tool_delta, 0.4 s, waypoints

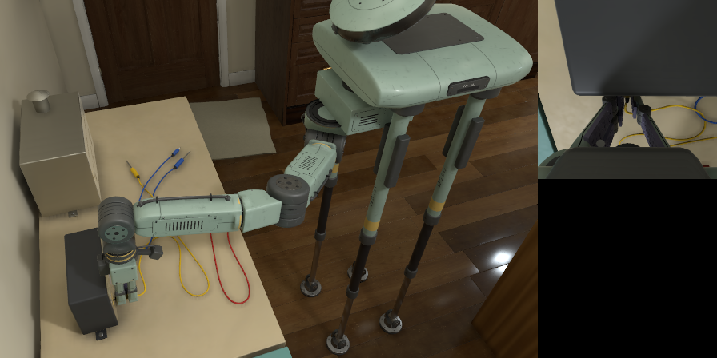R -294 935 595, -9 100 -3, -34 0 94, 11. Base. Camera 1859, 2 69 72, 100 -3 0

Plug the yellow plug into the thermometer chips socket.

R512500501500503500489 B500500500
